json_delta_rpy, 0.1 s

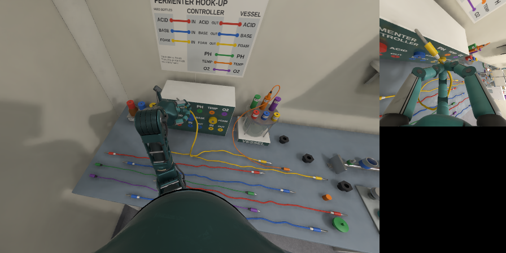R 526 8 262, 58 -65 -50, -57 -76 32, 0, tips 0 -5 152, 10 6 153, -6 3 152. Base. Camera 105 0 695, 61 -1 -79, -1 -100 0

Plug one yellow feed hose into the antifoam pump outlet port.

{"arm": {"position": {"x": -12.8, "y": -18.2, "z": -7.9}, "rotation": {"roll": -1.7, "pitch": -1.1, "yaw": -2.2}, "grip": 0.16}}
